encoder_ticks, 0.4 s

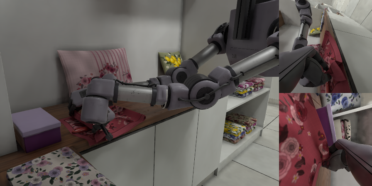R joints 50 -15 38 -24 -28 -31, 802 -132 32, 53 -41 -75, 75 64 18, 0, tips 14 43 124, 21 55 125, 5 45 63, -12 43 56, -28 40 51. L joints 56 -3 41 59 -92 -131, 670 43 31, 44 -51 -74, 61 77 -18, 1, tips 14 -27 123, 20 -40 122, 5 -45 63, -12 -43 55, -28 -40 51. Torso joints 342. Base. Camera 590 771 376, -10 -96 -27, -99 11 1
2613,1882,2476,1780,1724,1694,0,14,43,124,21,55,125,5,45,63,-12,43,56,-28,40,51,2681,2009,2512,2722,1002,553,1,14,-27,123,20,-40,122,5,-45,63,-12,-43,55,-28,-40,51,342,0,0,2048

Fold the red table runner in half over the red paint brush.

2619,1885,2442,1765,1749,1716,0,16,53,120,20,46,121,5,45,63,-12,43,56,-28,40,51,2687,2010,2485,2717,1015,538,0,16,-39,120,19,-29,115,5,-44,63,-12,-43,56,-27,-40,51,342,0,0,2048
